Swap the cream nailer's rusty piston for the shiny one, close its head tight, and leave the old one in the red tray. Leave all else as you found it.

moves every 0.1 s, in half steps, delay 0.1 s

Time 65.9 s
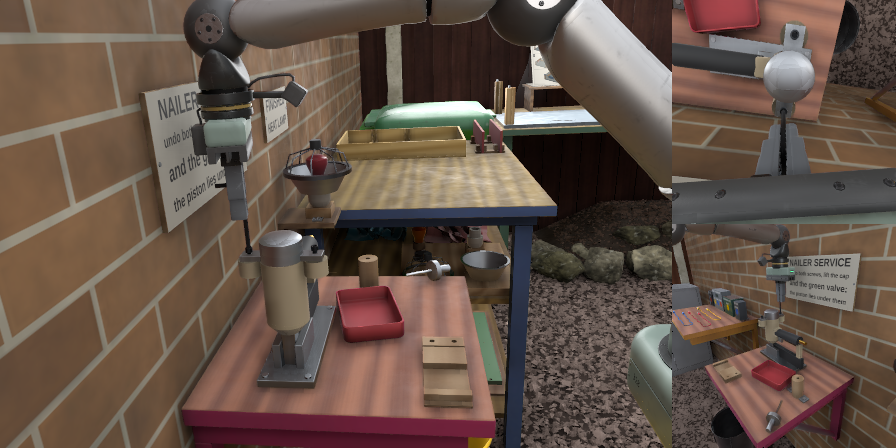C518 R465552423499600500540501408004e556491416

R504504495500384500500
R505504497499384498500
R505504497499384498500
R506504499500384500500
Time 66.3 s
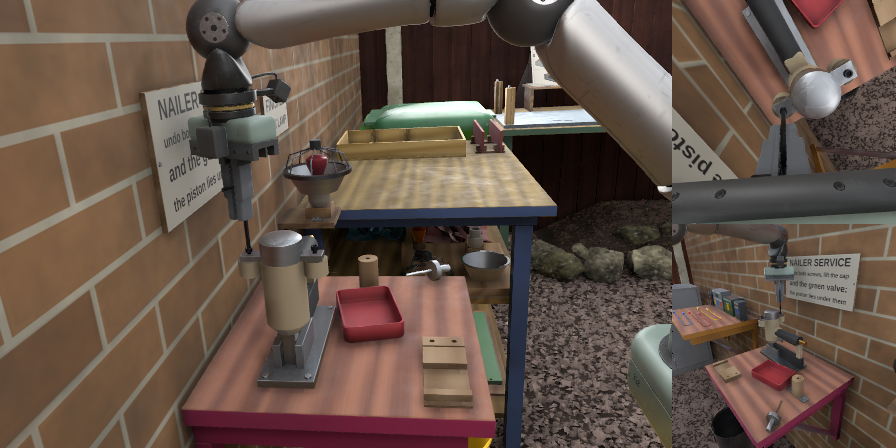C518 R466552423499600500596500472004e557491422

R506504499500384500500
R507504501500384500500
R505504502499392498500
R503504501499434498500
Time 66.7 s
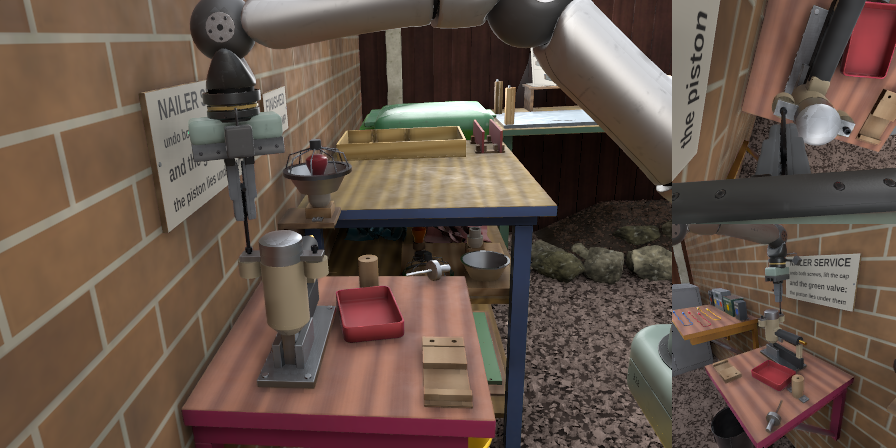C518 R467552423500600500590501544004e558492426

R500504500500476500500
R500504500
R500504500
R500502500
R500492500
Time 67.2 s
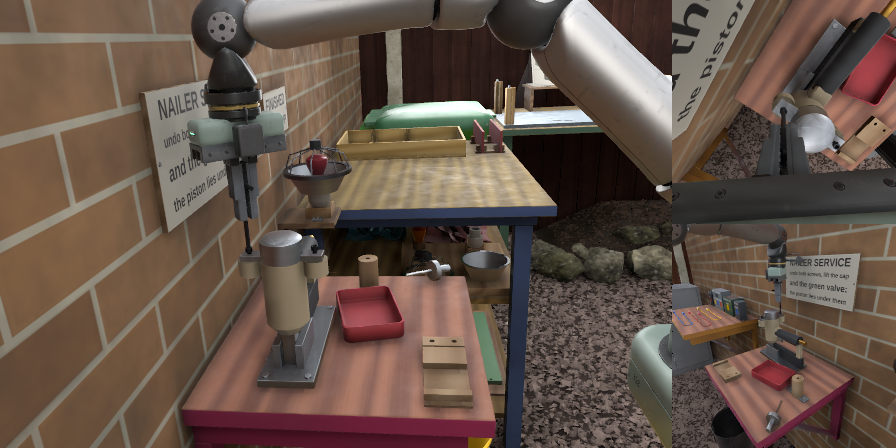C518 R467552423499600500585501552004e558492427

R500482500499506498500
R497486499500548500500
R495498498500592500500
R495500498500610500500
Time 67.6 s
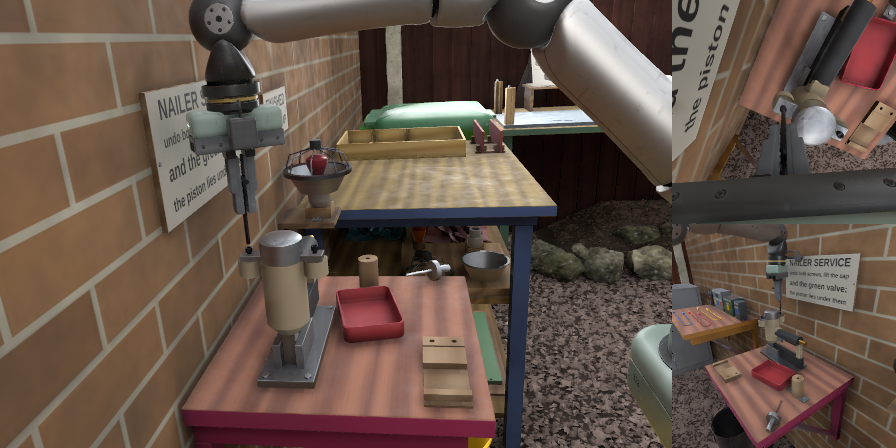C518 R467550422500600499600500508004e557492424

R494500501500612500500
R494500501500612500500
R495500503500614500500
R496500505500614500500
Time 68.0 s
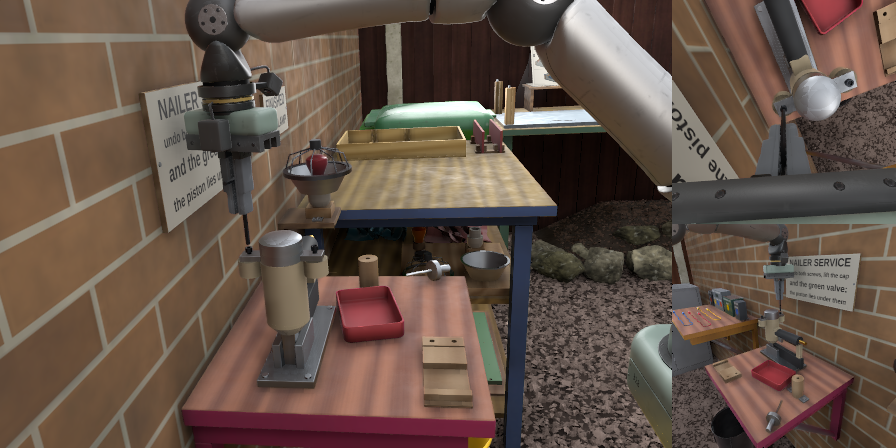C518 R465550423499600500570500429004e556491419

R496498505500612500500e494500489
R497498506500614500500
R499500507500614500500
R501500506500612500500
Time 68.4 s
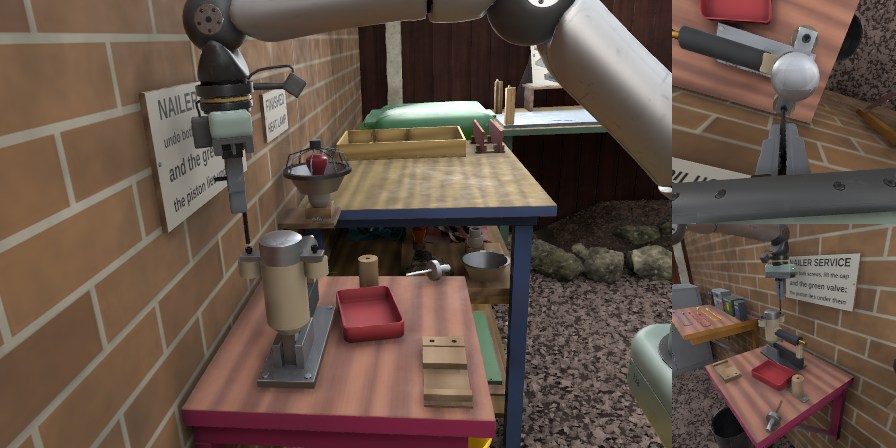C518 R465549424499600500491500400004e555491416

R503500505500612500500
R503502505500614500500
R505502504500614500500
R505500504500614500500
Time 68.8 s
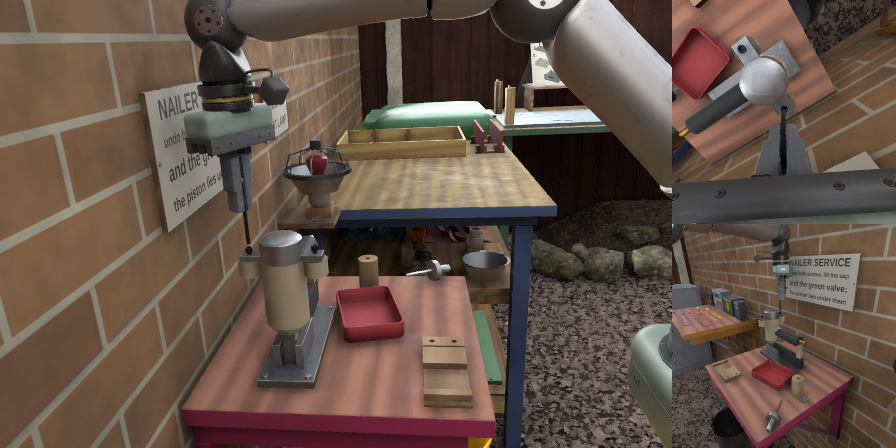C518 R466550425500600501425500434004e555490412

R505498502500614500500
R505500502500612500500
R506500499500612500500
R505500497500614500500
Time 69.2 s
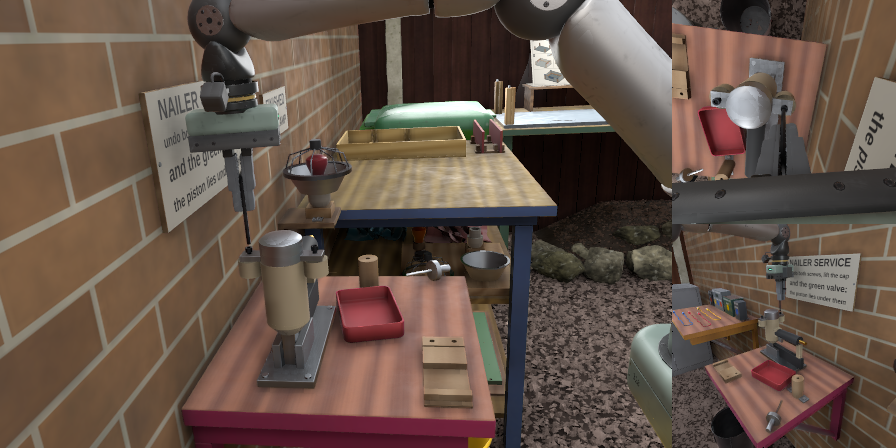C518 R467550426501600500401500515004e555489408

R505502497500606500500
R504510500500566500500
R501518502500514500500
R496514502500454500500
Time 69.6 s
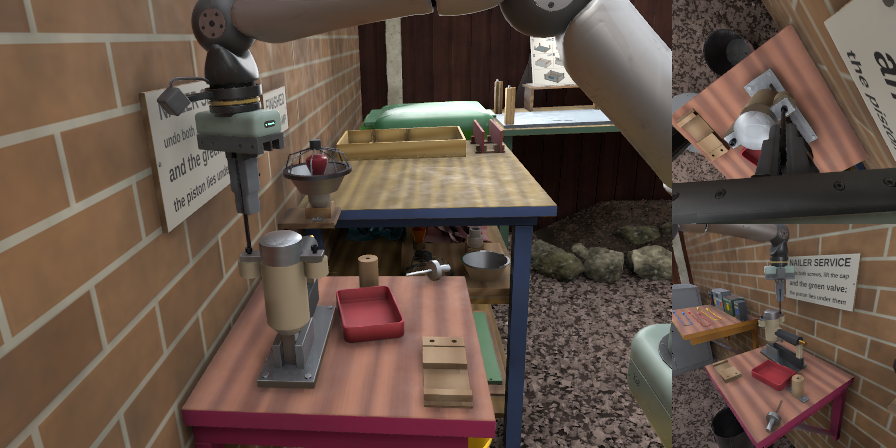C518 R467552425500600500417500556004e555489405

R496508502500408500500
R494504501500390500500
R494504501500386500500
R495504498499384498500e498506526
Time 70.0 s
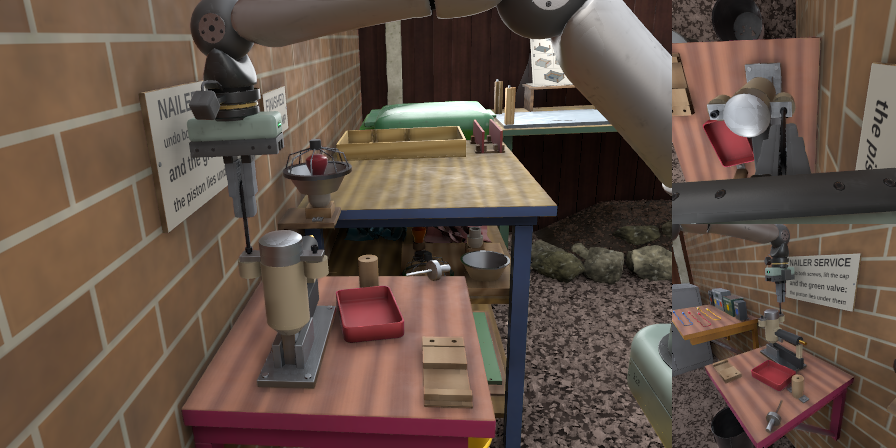C518 R466552426500600500403500477004e555489409

R495504498500384500500
R495504496500384500500
R495504496502384499500
R497504495501384497500
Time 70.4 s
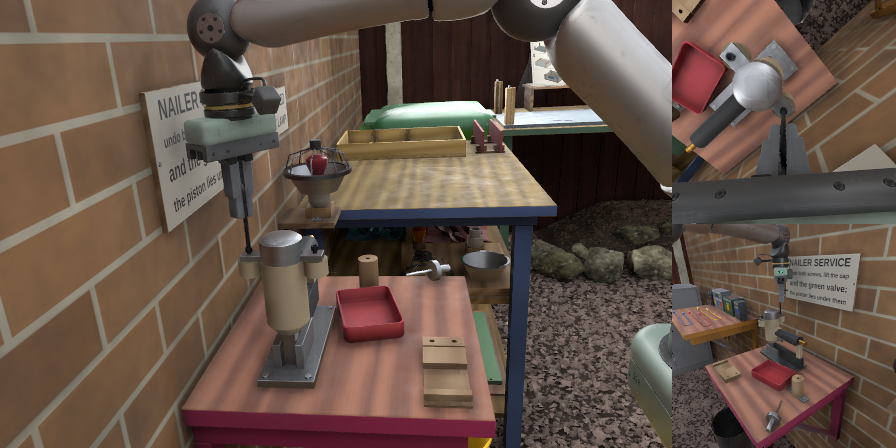C518 R465552425499600501446500416004e555490413

R499504494499384498500
R500504496499386498500
R502504495500386500500
R503504494500384500500
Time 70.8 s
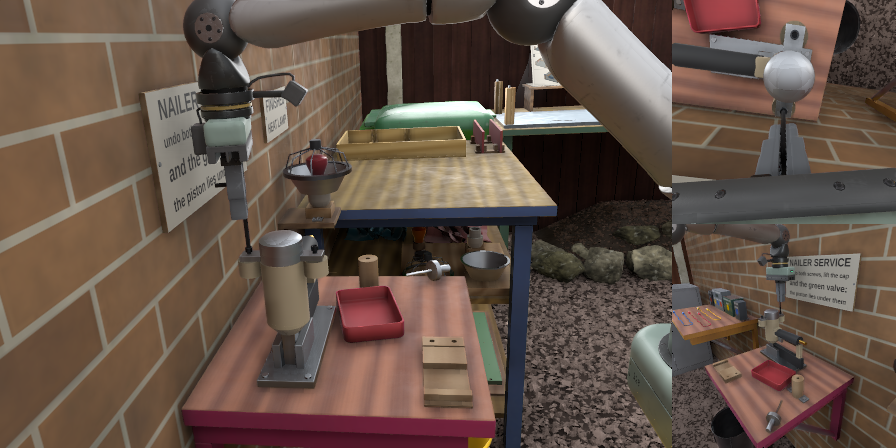C518 R465552424499600501529501404004e556491417

R504504495499384498500
R504504495499384498500e502508529
R505504497499384498500
R506504499500386500500
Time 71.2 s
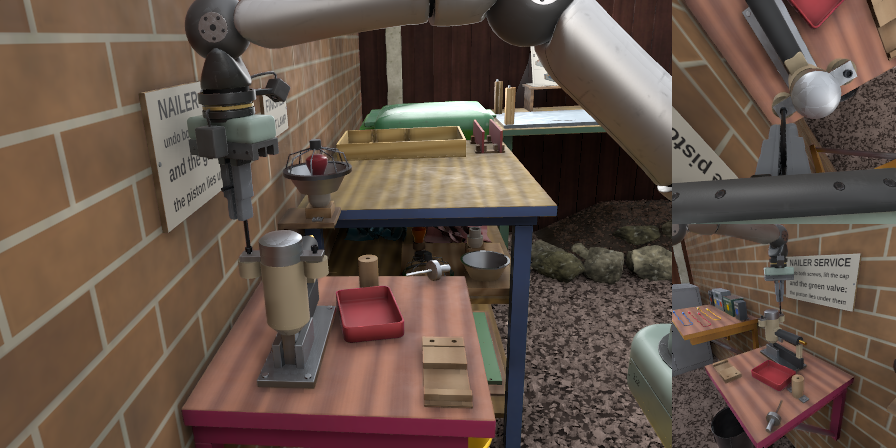C518 R466552422500600500596500472004e556492422

R506504499500386500500
R507504501499384498500
R505502502499392498500
R504492503500434500500
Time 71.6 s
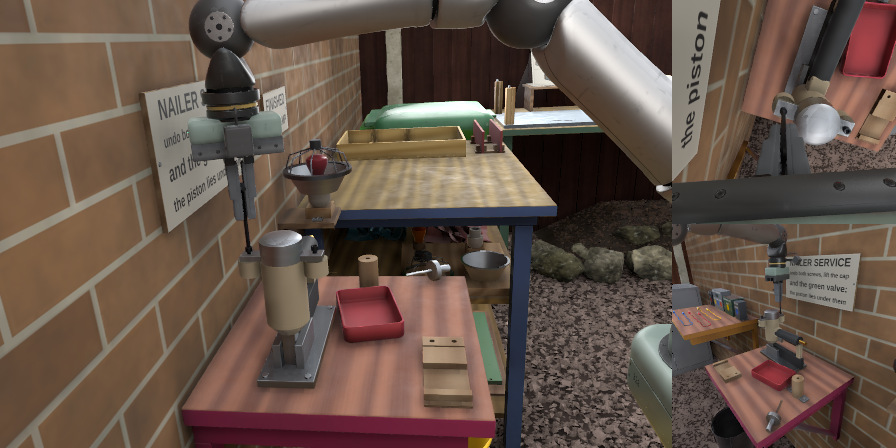C518 R467552423500600500587500549004e558492426

R501482502500484500500
R497484499500544500500
R495496498500590500500
R495500498500610500500
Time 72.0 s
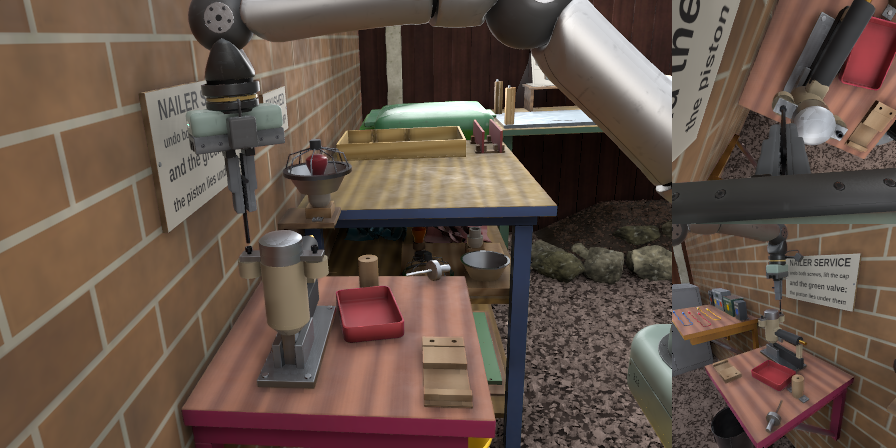C518 R467549423500600500598500519004e557492424

R494500501500614500500
R494500501500612500500
R495500503500612500500
R496500505500614500500
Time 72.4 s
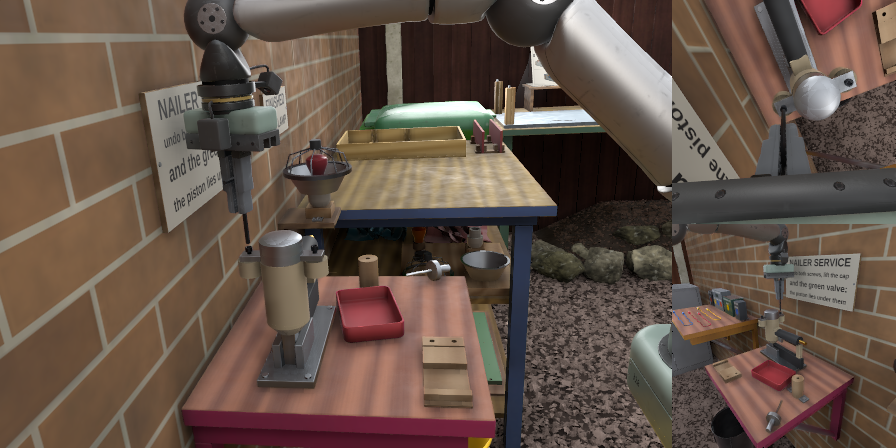C518 R465549423500600500578500437004e556491420

R496500505500614500500e496500488
R498500505500612500500
R501500506500614500500
R500500504500614500500
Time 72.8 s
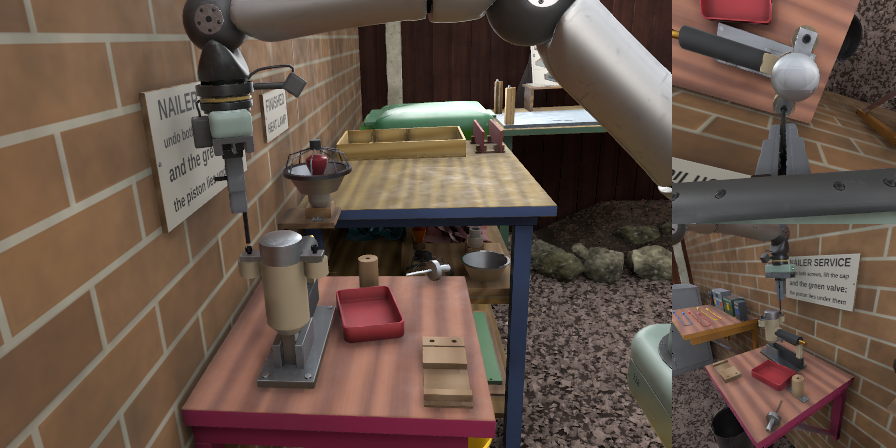C518 R465549424500600500502500400004e556491416

R501500506500612500500
R503500505500612500500
R505500504500614500500
R505500504500614500500
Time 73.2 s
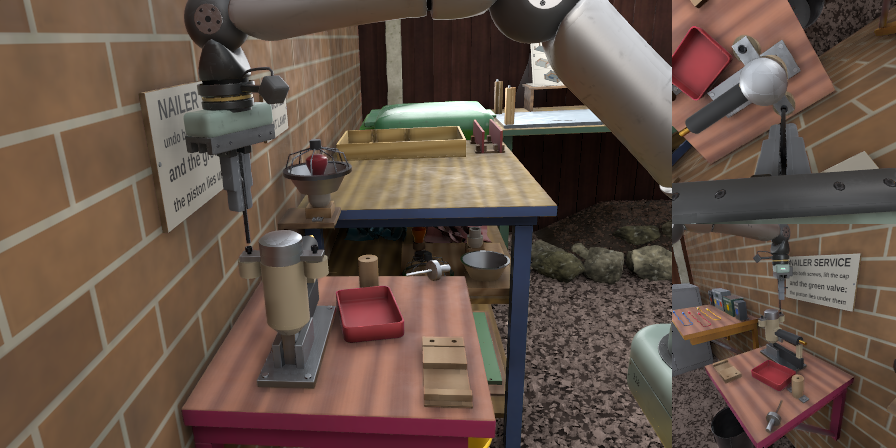C518 R466549425500600501425500434004e555490412

R505500504500614500500
R505500502500614500500
R506500499500612500500
R505500497500612500500
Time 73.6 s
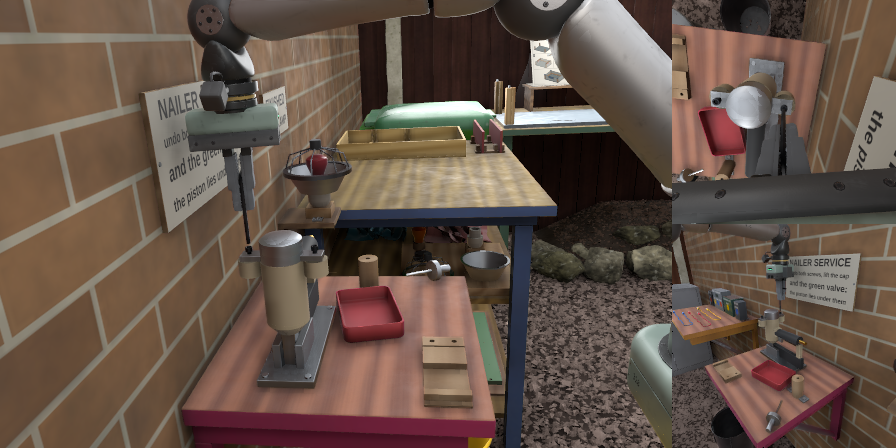C518 R467549426500600500401500515004e555489408

R505500497500606500500
R504500498500566500500
R502500499500522500500
R500500500
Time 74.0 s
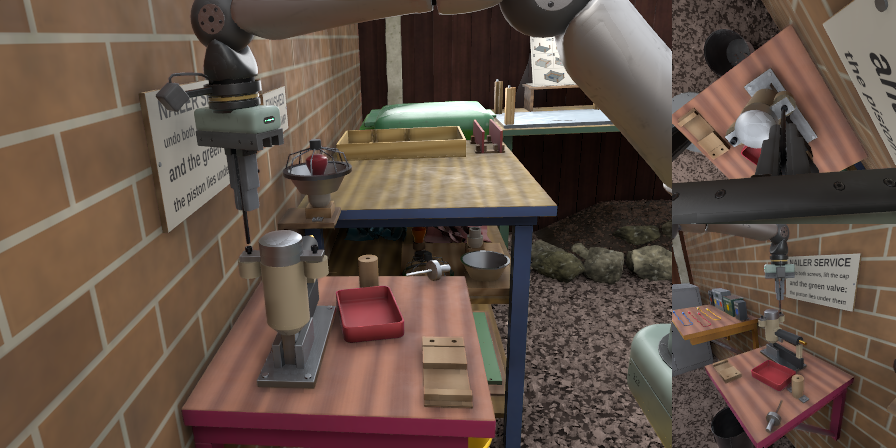C518 R468549425501600500421500562004e556489405

hold
R500502500
R500512500
R498518501500492500500
R496512502500452500500
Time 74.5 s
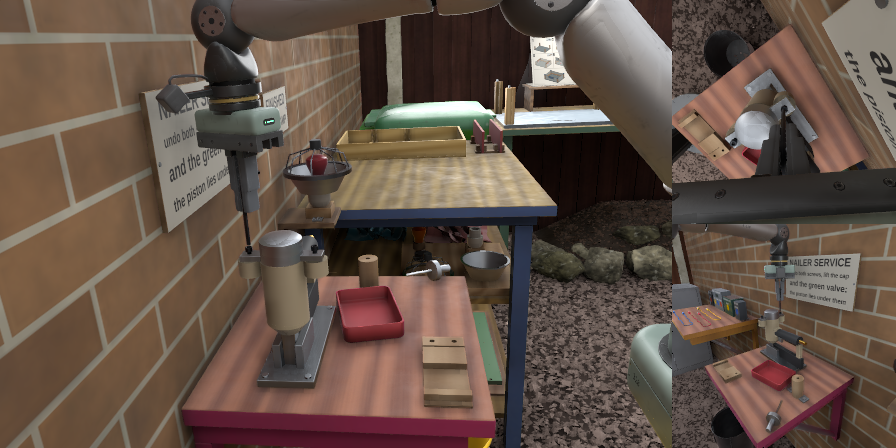C518 R467551425500600500421500561004e555489405

R496506502500410500500
R495504503500390500500e501504527
R494504501500386500500
R495504498499384498500
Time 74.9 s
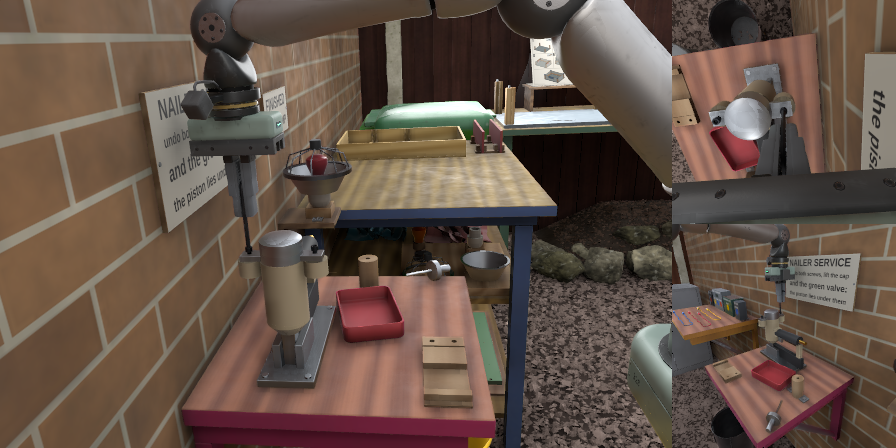C518 R466552426500600501400500498004e555490410

R495504498500384500500
R495504496500386500500
R495504496500386500500
R497504495500386500500
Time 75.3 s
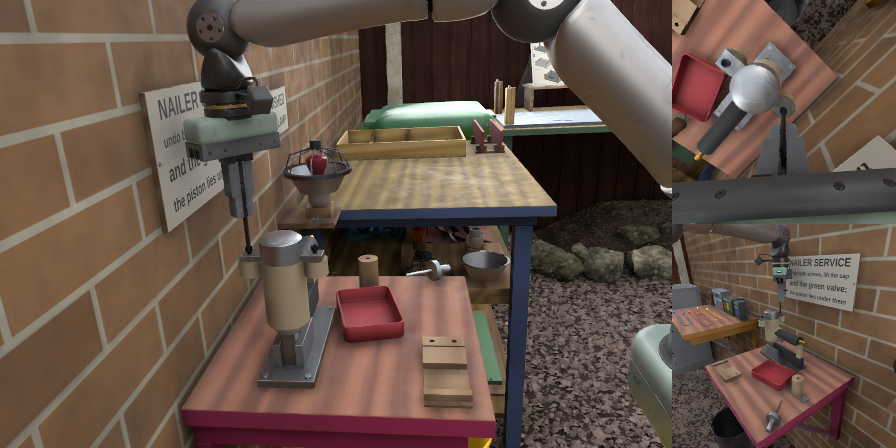C518 R465551425500600501446500416004e555490414

R499504494499386498500
R499504494500384500500
R502504495500384500500
R502504495500386500500
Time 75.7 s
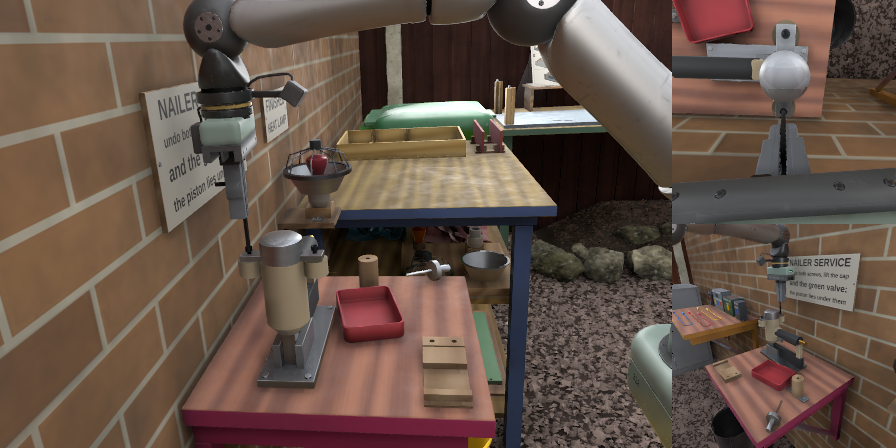C518 R465551424499600500530501405004e556491417

R503504496499386498500
R504504495500386500500
R505504497500386500500e508502528
R506504499500384500500
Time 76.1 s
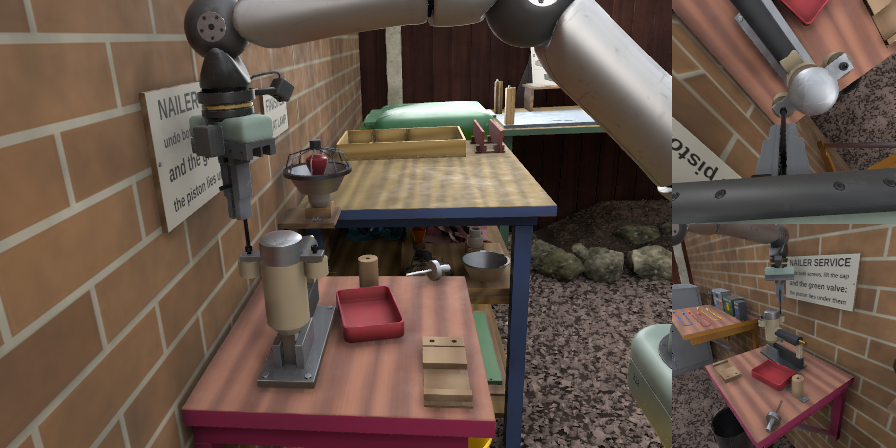C518 R466551423499600500587501451004e557491422

R506504499499384498500
R507504501500386500500
R505502502500394500500
R504492503500434500500
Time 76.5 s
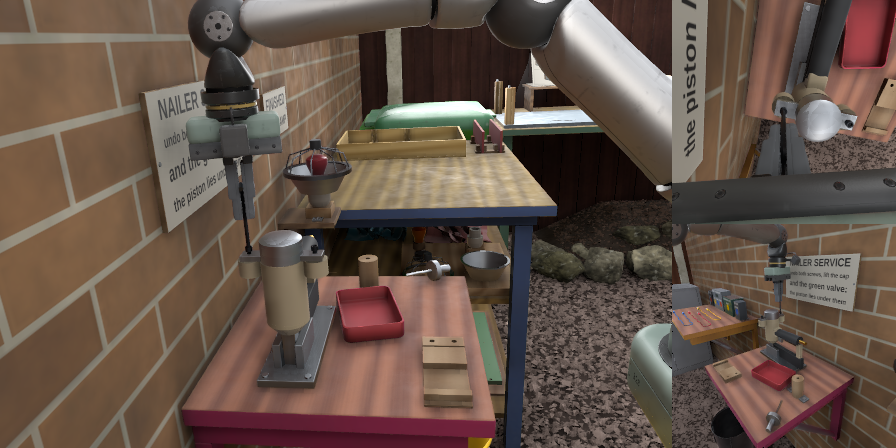C518 R467551423500600500590500544004e558492427

R500482500500484500500
R497486499500542500500
R495496498500586500500
R495500498500604500500
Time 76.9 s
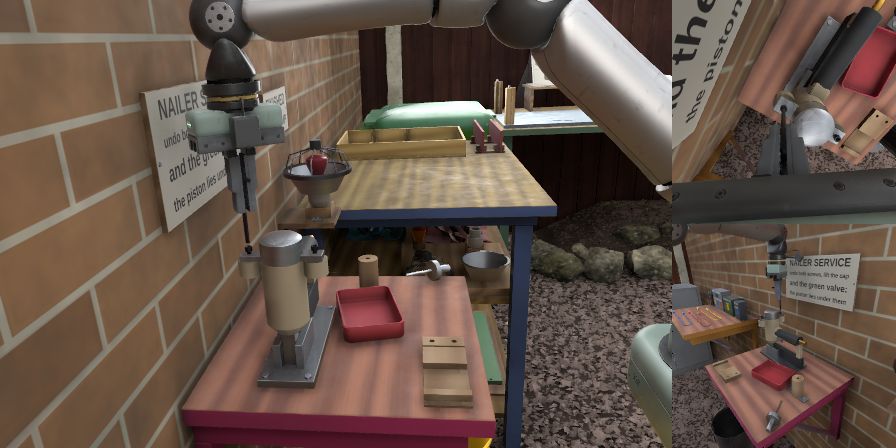C518 R467549423500600500595500530004e557492425

R496500500500608500500
R495500503500608500500
R495500503500606500500
R495500503500606500500
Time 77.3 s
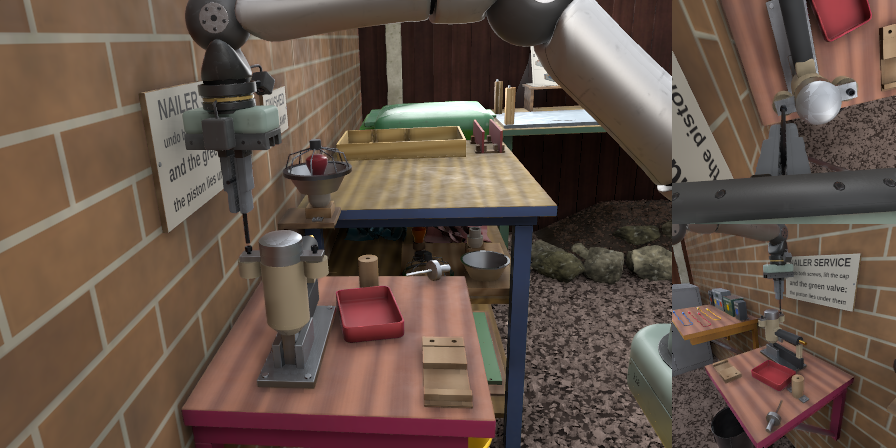C518 R466549423499600500582501442004e556491420

R496500505500608500500e494502489
R498500505500608500500
R499500507500608500500
R500500504500608500500
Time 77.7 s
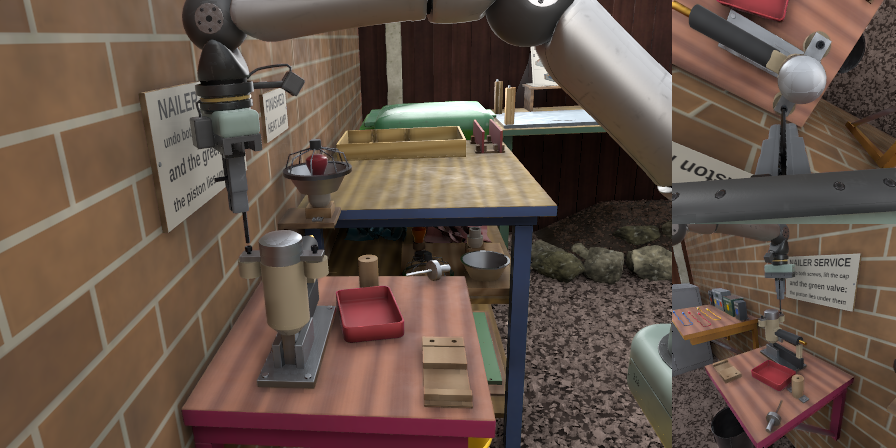C518 R465549424500600500523500403004e555491417

R501500506500608500500
R503500505500608500500
R502500504500608500500
R505500504500606500500
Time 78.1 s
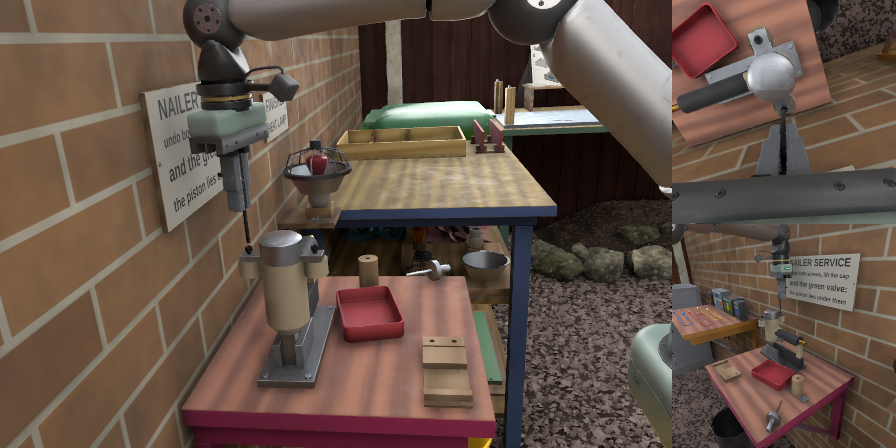C518 R465549425500600501435501424004e555490413

R505502504500600500500
R503510501500562500500
R500518500500514500500
R497514499500456500500
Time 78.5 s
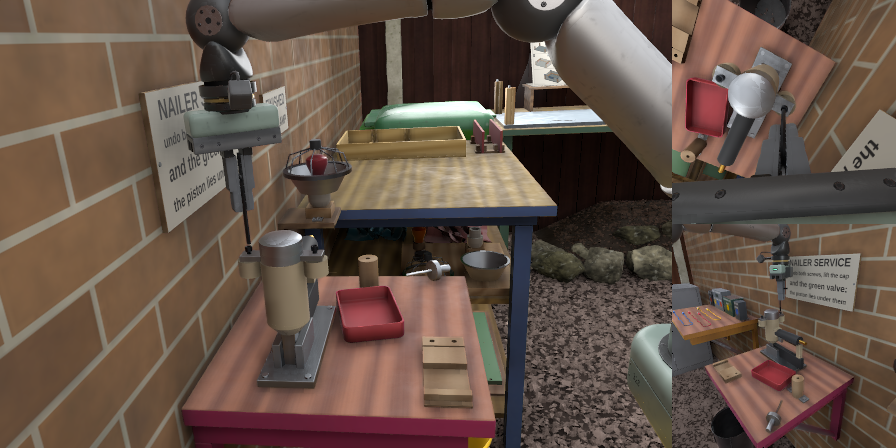C518 R466551426500600501408501462004e555490411

R496506497500412500500
R495504496500396500500
R497504495500392500500
R498504496500390500500
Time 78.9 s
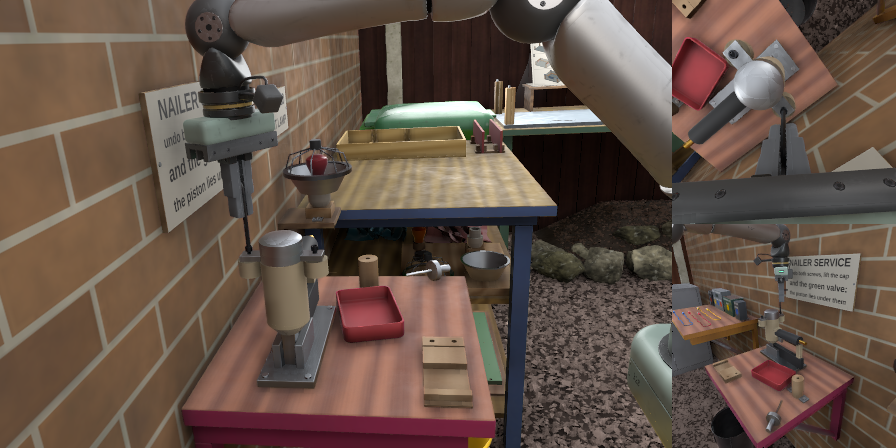C518 R465551425500600501448500414004e555490414

R500504496499390498500
R500504496499390498500e501506524
R502504495500390500500
R502504495500392500500
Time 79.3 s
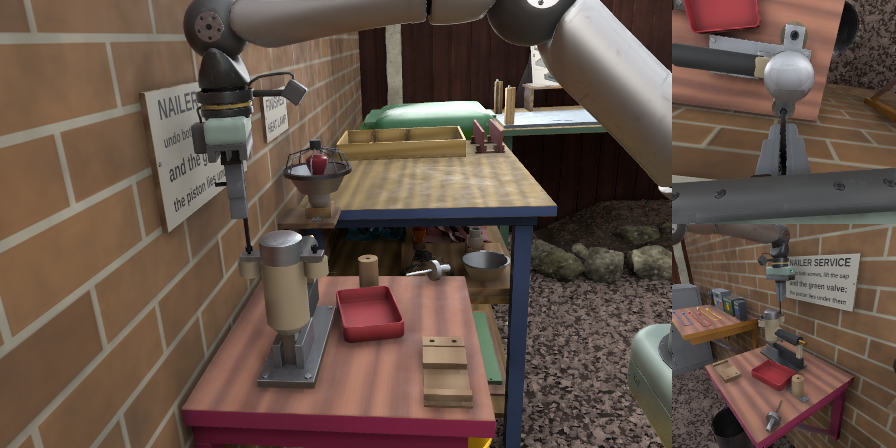C518 R465551424500600500529500404004e556491418

R502504495500392500500
R504504495500390500500
R505504497500390500500
R506504499500390500500
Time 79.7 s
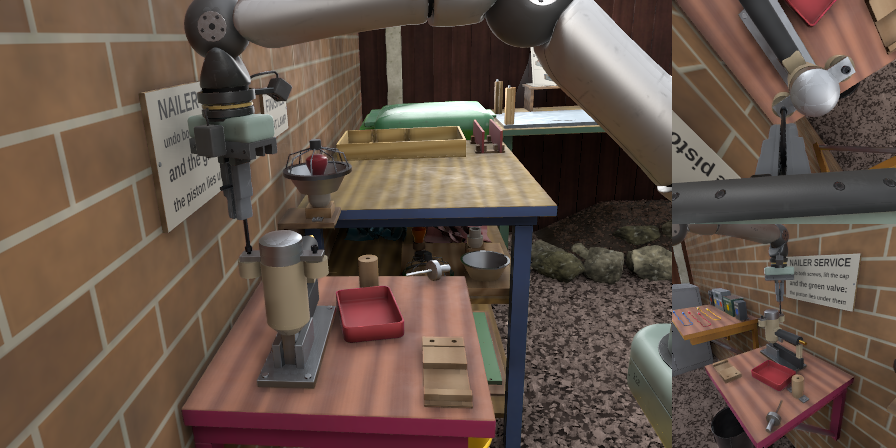C518 R466551422500600500594500466004e557491422

R505504502500390500500
R505504502500390500500e504508529
R505504502500398500500
R504504503500438500500
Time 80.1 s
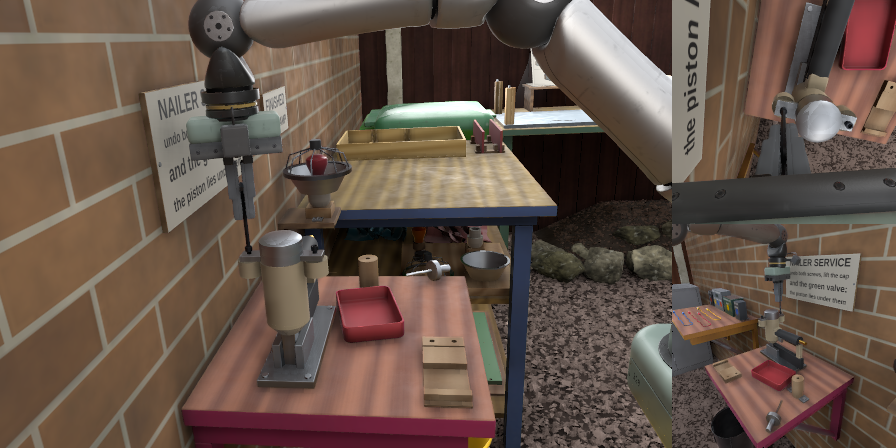C518 R467551423500600500590500544004e558492427

R501504502500478500500
hold
hold
R500490500
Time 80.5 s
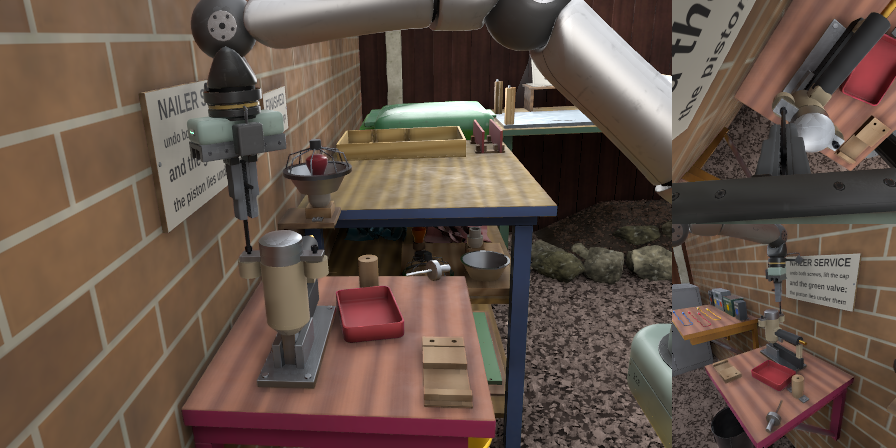C518 R467551423500600500585501553004e558493428

R503474501
R518456500500504500500
R538452500500508500500
R571464501499518498500
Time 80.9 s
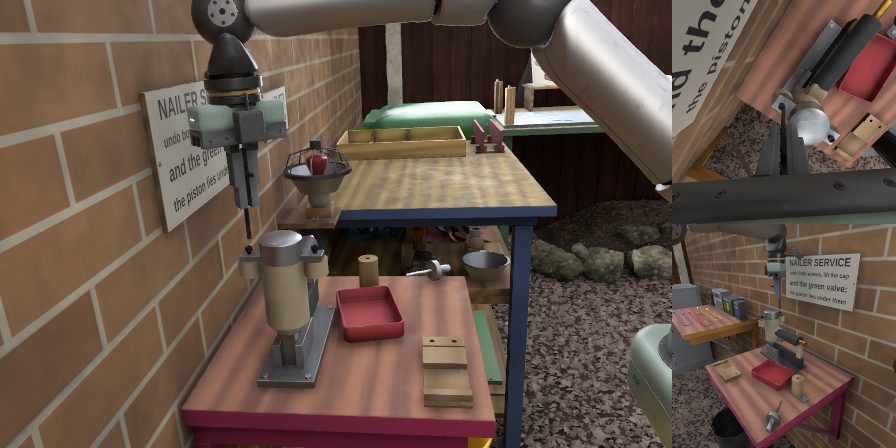C518 R472543423500600500587501550004e562489427

R597486503497528499500
R608510504497532499500
R609528501497534499500
R605544501499534498500
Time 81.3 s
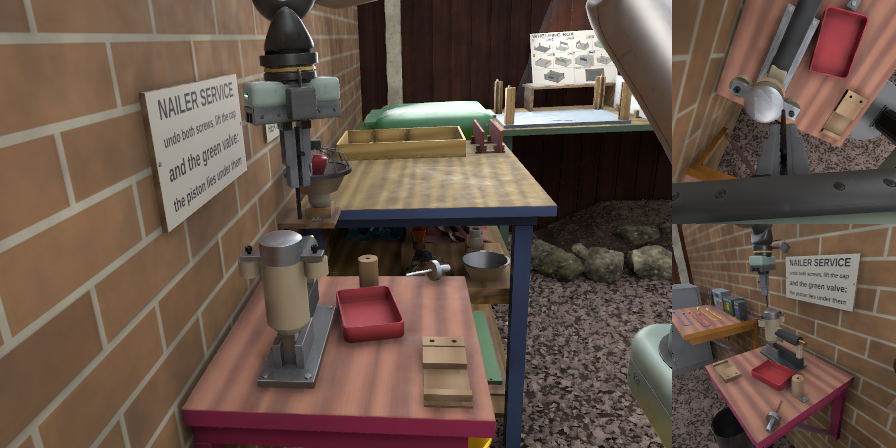C518 R491544423499600498595501532004e584475422

R601554503499532498500
R596564506499530498500
R591572506499530498500
R586578504502530499500
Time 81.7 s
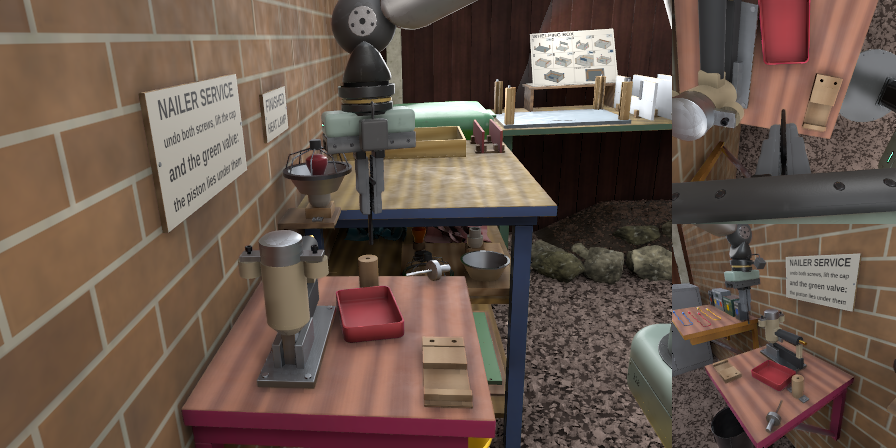C518 R516559424499600498600501504004e600468412

R579584504502528499500
R571588505502528499500
R562592506502526499500
R548584504502520499500
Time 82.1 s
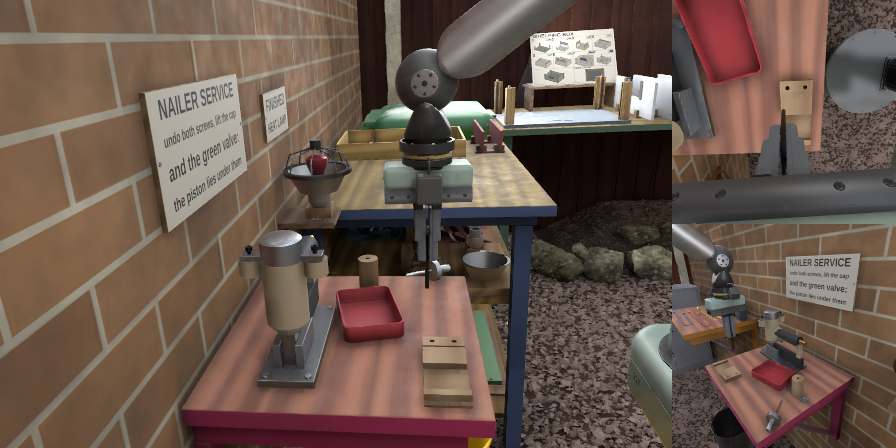C518 R532579425499600499598501483004e603467408

R530570502502514499500
R516550501
R506530499
R502514499
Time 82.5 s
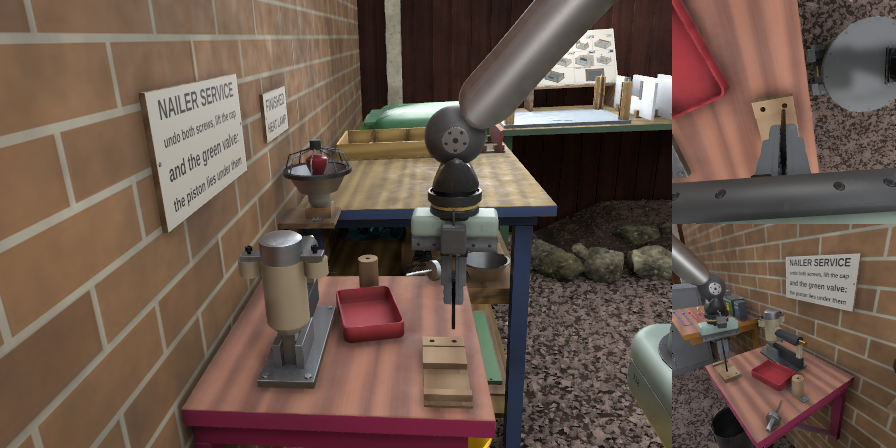C518 R536590425500600500597500477004e600468413

hold
hold
hold
R499502503
R499508503
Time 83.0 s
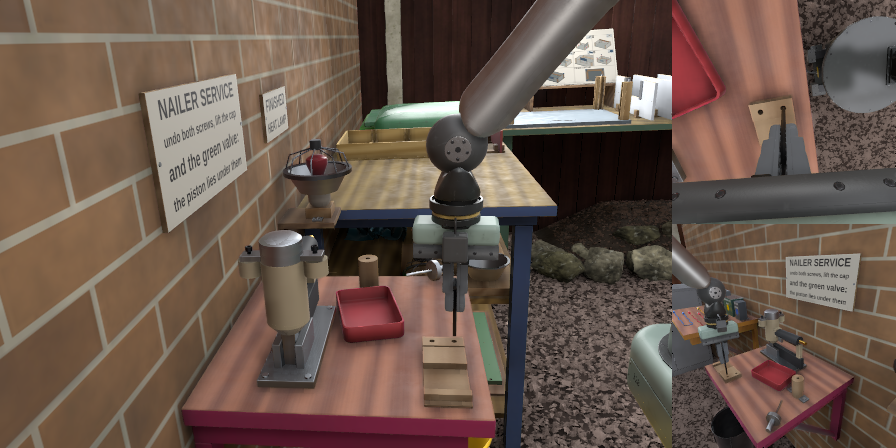C518 R536591426500600500597500477004e599468413

R500510500
R500512500
R500512500
R500510500
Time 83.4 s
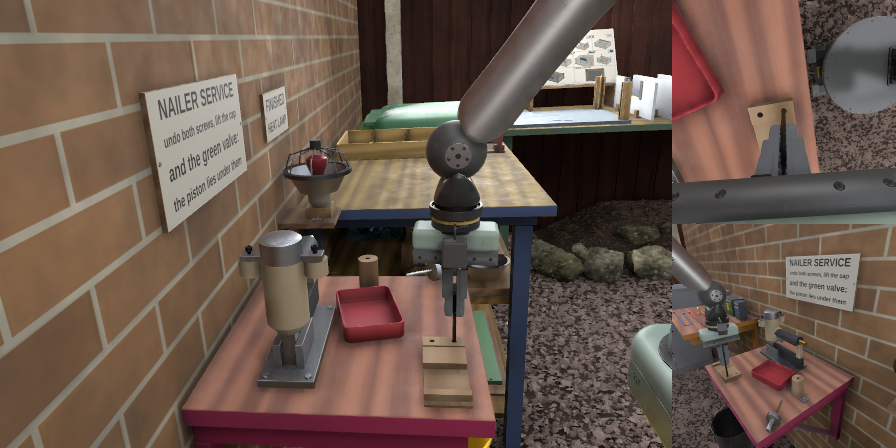C518 R536594426500600500597500477004e597469415

R501510502
R500512500
R500512500
R500510500
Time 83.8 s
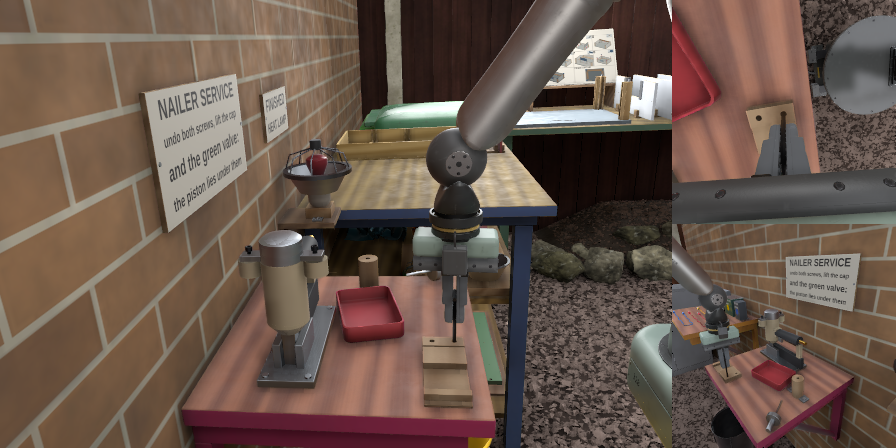C518 R536596426500600500597500477004e596470416

R500510500
R500510500
R500508500
R500500500
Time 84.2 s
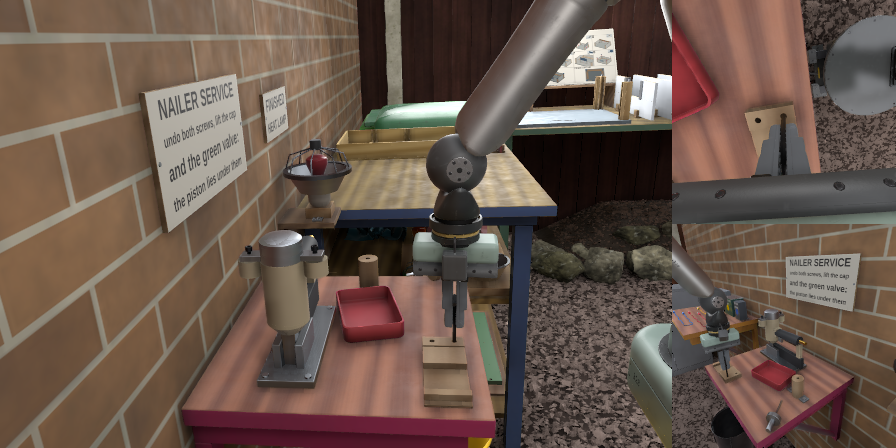C518 R536597426500600500597500477004e595470417

hold
hold
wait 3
R499500498505500497500
R498502496513500495500
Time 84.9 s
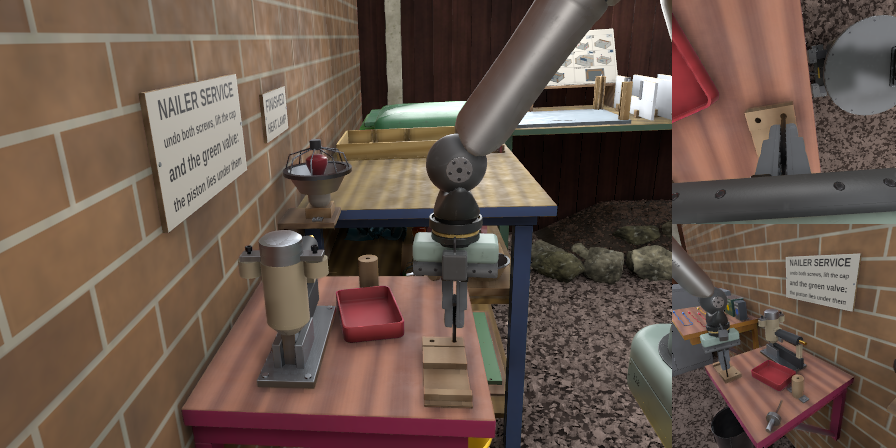C518 R536597426500600501597500477004e594470417

R497502495516500496500
R500502496512500498500
R501502497506500499500
R500500500502500499531
